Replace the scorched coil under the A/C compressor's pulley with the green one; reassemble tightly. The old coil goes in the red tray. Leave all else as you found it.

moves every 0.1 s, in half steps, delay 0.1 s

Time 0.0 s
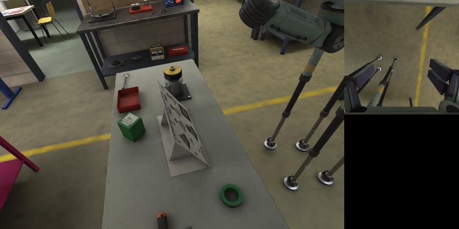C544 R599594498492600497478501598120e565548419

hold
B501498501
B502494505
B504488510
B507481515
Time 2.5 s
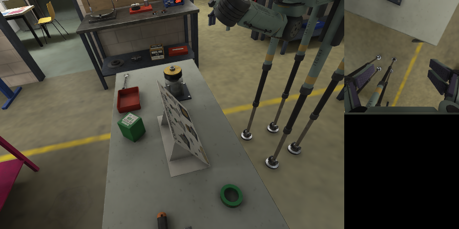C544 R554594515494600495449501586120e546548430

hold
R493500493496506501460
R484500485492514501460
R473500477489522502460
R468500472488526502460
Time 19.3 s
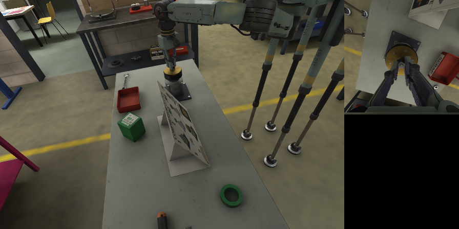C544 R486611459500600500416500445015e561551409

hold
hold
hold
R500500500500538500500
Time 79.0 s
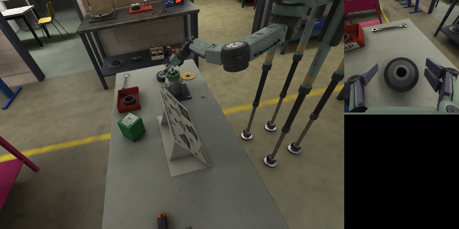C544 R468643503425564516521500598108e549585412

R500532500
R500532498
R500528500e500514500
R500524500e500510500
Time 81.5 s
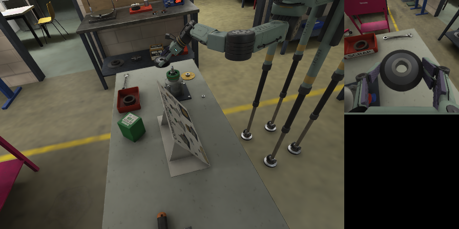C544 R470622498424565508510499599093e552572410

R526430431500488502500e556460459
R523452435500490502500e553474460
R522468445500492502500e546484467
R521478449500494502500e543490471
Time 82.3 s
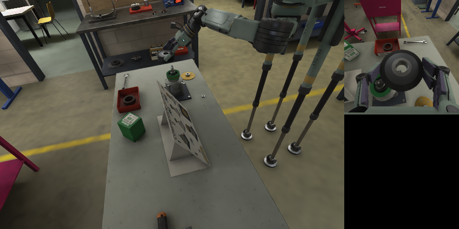C544 R480605472424565498498500600093e573562395

R527502438500492500500e555506473
R517520462500494500500e531512483
R507534485e507518493
R503538496e496522497
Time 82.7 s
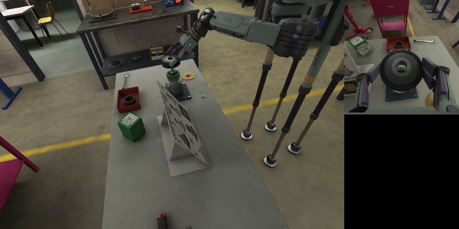C544 R485606459424564494492500600093e585564389

R504530501e494520501
R504514501e498510500
R502502500e500502500
Re500498502
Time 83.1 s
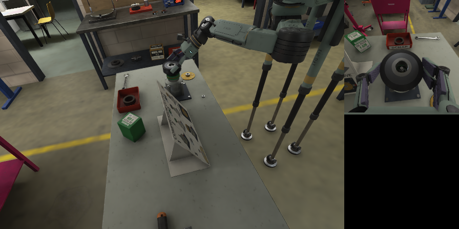C544 R486613458424564494491500600093e584568388

R502496500
hold
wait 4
R504494501
hold
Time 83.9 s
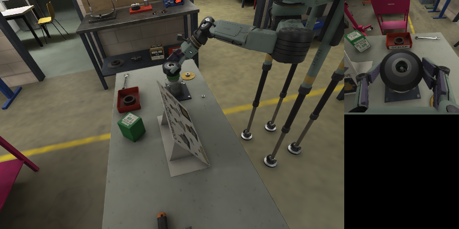C544 R485613458424564494491500600093e584568388

hold
hold
R502508500500498502500
R502522498
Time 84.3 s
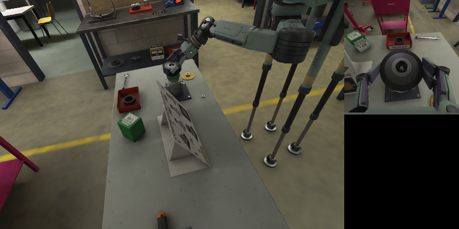C544 R486614458424564494491500600093e584568388

R504524501
R504518501
R504514501
R502518500
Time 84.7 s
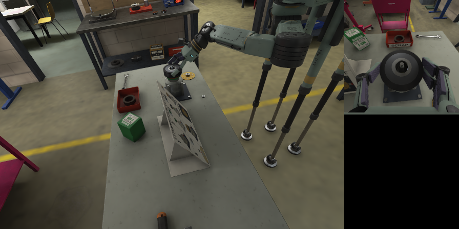C544 R486618458423563493491500600093e583571388

R500514500
hold
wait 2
R500500498
R500500498498500500510
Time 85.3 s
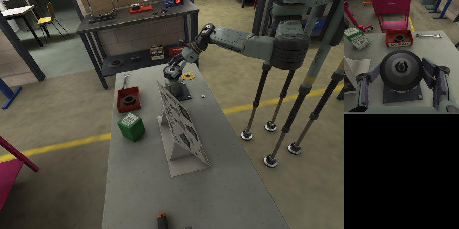C544 R486620459423563493491500600093e583573388

R500498498498500500508
R500498500500500500514
R500498500
hold
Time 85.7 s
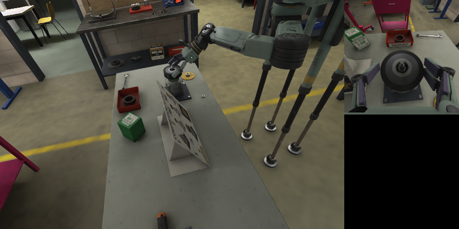C544 R486620458423563493491500600104e583572388

hold
R500498500500500498500
R500488500499500492500e495476507
R498476500501500484500e492458513
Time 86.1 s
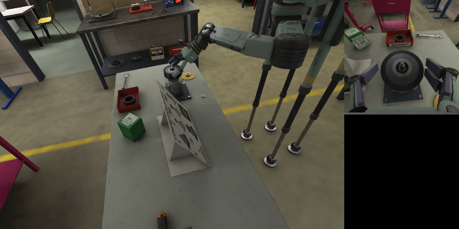C544 R486619458424564493491500600108e583572388

R496466499502500478500e491450515
R496460501502500474500
R498466502502500476500
R500478502503500480460
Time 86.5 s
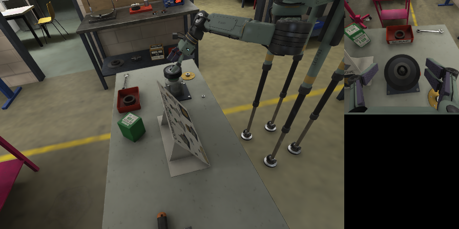C544 R485612458435576493491501600108e581563391

R500492500504500478460
R498500500502500474460
R498504498501498468460
R500504500502500464463
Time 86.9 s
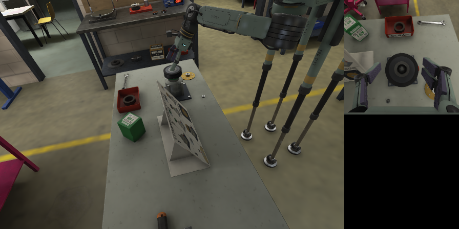C544 R485610458450586495491500600093e578559394

R502504500504500462500
R502504500504500462500
R500504500502500462500
R500504500502500464500
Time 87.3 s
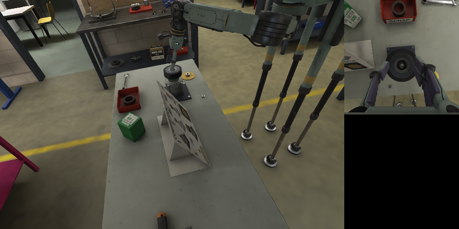C544 R486611458476597498491500600060e569558399

R500504500503500470500
R500504500502500474500
R500508500501498484500
R500516500500498490500
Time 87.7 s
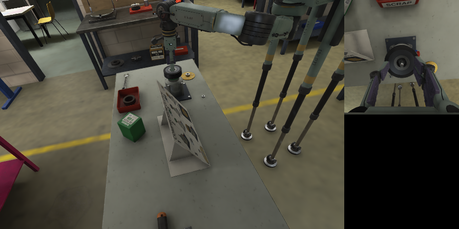C544 R485612458497600500491500600060e561559406

R500522500
R500526500500500498500
R500526498500500498500
R500530498
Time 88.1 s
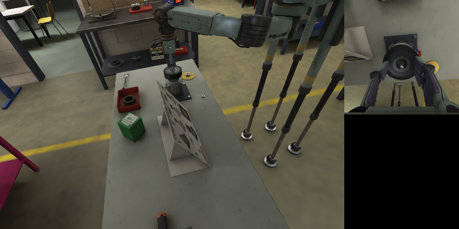C544 R485616459501600500490500600060e559560407

R500532498501500496500
R500540498
R500542498
hold
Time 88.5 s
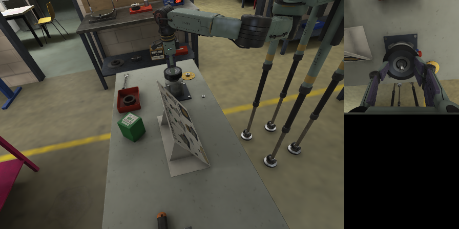C544 R486617459501600500490500600061e558561407

hold
R500530498499500494503
R500516498
R500506498
R502492500
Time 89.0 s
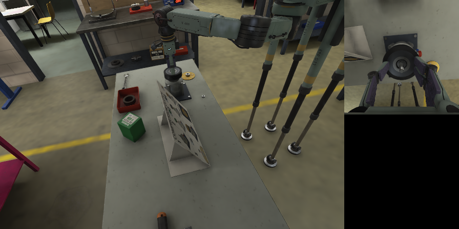C544 R485617459502600500490500600065e558561407

R502472500500502500500
R501452504499504504478
R506444513500506510500
R513444529501510516500
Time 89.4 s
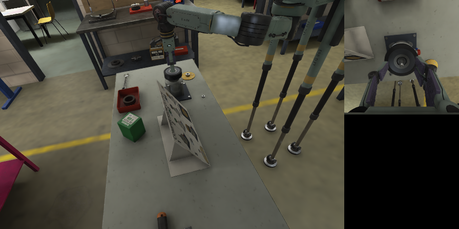C544 R486610459501600500492500600061e560557407

R524462551503512521500
R535484571502514523500
R536506575501512520500
R533516568501510516500
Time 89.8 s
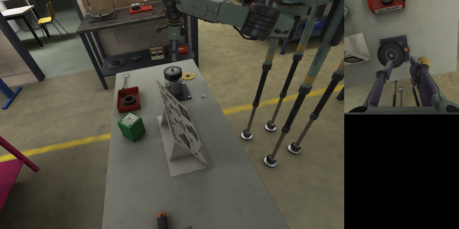C544 R491603469487599502501498600043e563554406

R526520553502508511500
R521522544503506509500
R522530548502506511500e489514502
R528542560502508512500
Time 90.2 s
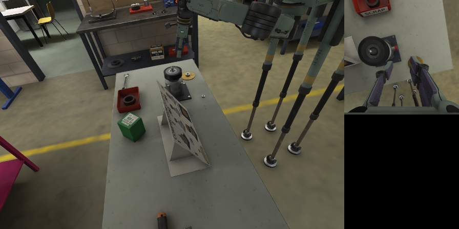C544 R496607481477597503507498600043e563553406

R530558564501512516500
R530576562503514521500
R524588553503514521500
R518594540503512521500
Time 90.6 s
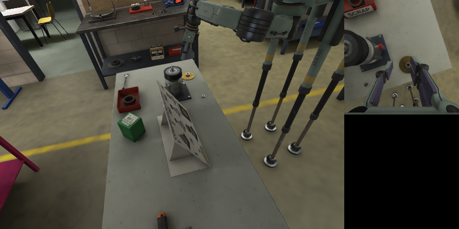C544 R503622496464593507516499599043e558559408

R512592524503512519500
R508586515501510516500
R503564507502508511500
R502542502501506506500
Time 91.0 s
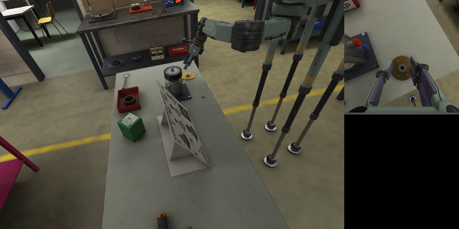C544 R505639501454588511523500597043e555566408

R500522498501502504500
R500508500
R500502500500500500500
R500502500
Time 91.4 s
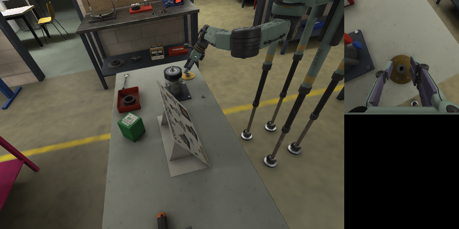C544 R505645501451586513526500597043e555570407

hold
hold
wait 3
R498500498
hold
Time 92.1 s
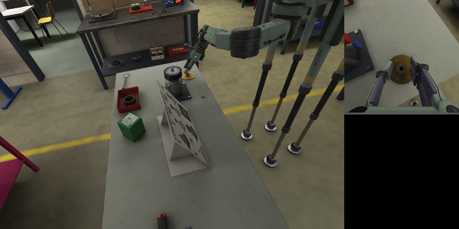C544 R505645501451586513526500597043e555570408

hold
hold
R502512500
R504524501
R502528500
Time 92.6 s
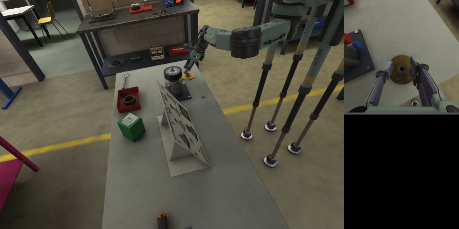C544 R505646501451586513526500597043e555571407

R500522500
R500512500
hold
hold
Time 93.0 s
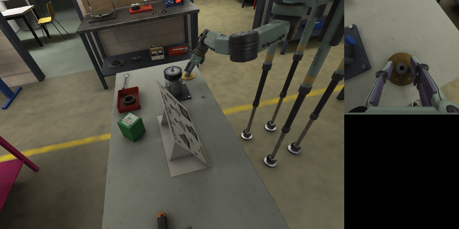C544 R506651501451586513526500597043e554574408

R500500500500500500460
R500500500500500500460
R500500500500500500460
R500500500500500500463
hold
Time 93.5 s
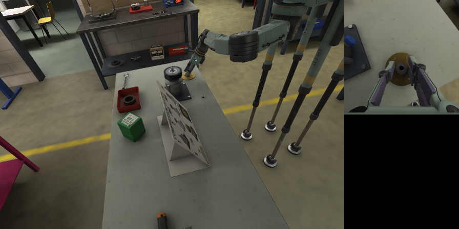C544 R506651501451586513526500597029e554574408

hold
hold
hold
R500496500
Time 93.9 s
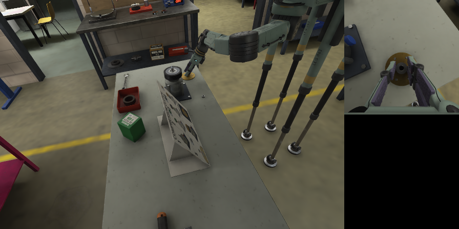C544 R506651501451586513526500597028e554574408

R500478500
R498456500500498500500
R498428498500494500500
R499408494500490500500
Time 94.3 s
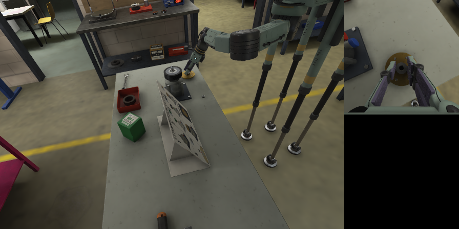C544 R506646501451587513525500597028e554571407

R496396487500488500500
R491396480500486500500e527438498
R485398471500486500500
R480406460500486502500
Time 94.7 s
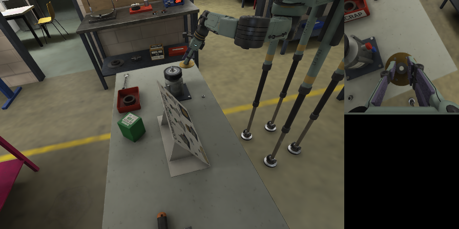C544 R505626498451587508517500599028e559560407

R473414447500486502500e528502476
R468430438500486500500e523518473
R468450436500488500500e526510476
R473466443500490502500
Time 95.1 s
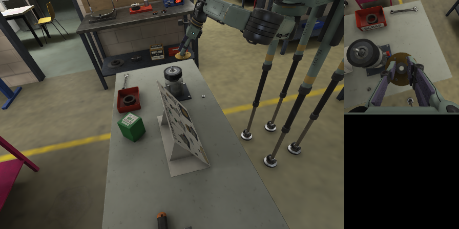C544 R498606486450587503506500600028e567557401

R478480452500492502500
R475484453500494502500
R471486442500492500500
R466486427500490500500
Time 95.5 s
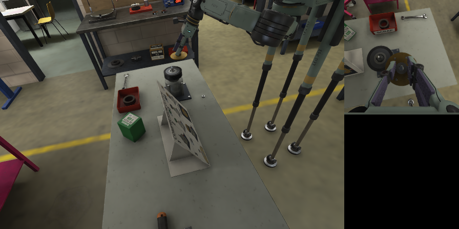C544 R494603476450587501501500600028e571558399

R464490423500488500500
R469500434500490502500
R481510458498492502500
R493516481498494500500
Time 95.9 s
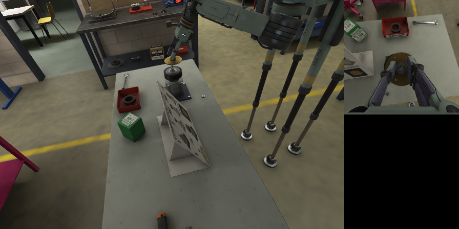C544 R487602461450587497493500600028e576559395

R499512494
R500504500
hold
hold
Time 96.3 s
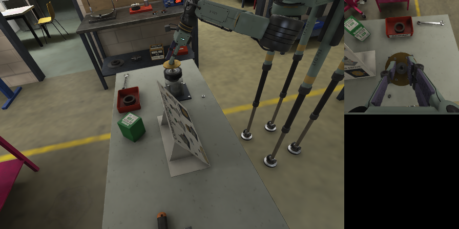C544 R486604459450587495491500600028e576560394

hold
R500504500
R498508500502500502500
R500512500
R500514500
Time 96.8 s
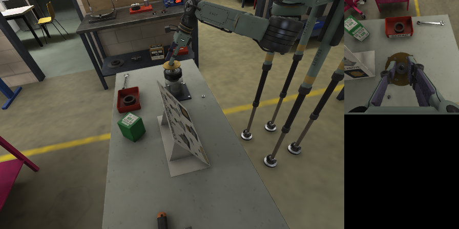C544 R485606459450586495491500600028e576561394

R502520500
R502526500
R500528500
R500526500
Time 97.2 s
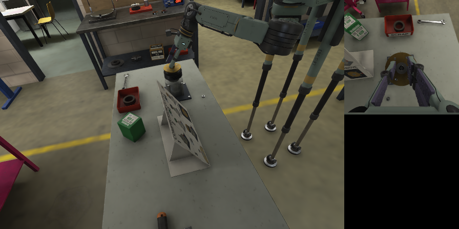C544 R486610459449586495491500600028e576563393

R500524500
R500520500
R500514500
hold
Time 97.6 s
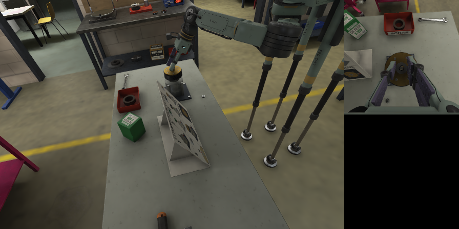C544 R485613459449586495491500600028e576565393

hold
R500506500
R500502500500500498510
R500500500500500498509
R500500500500500498514
hold
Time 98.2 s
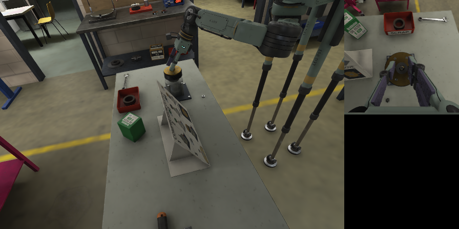C544 R486613458450586495491500600034e576565393

R498498500
hold
R500496500
R500484500
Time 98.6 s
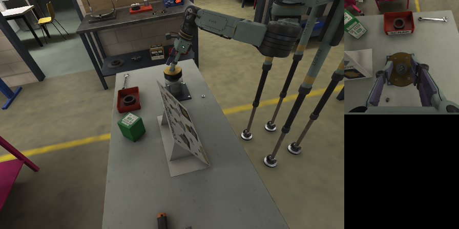C544 R485613459450587496491500600043e575564393

R500470500500500500486
R504464499502494498500
R511466498505484495500
R522472492508476491500
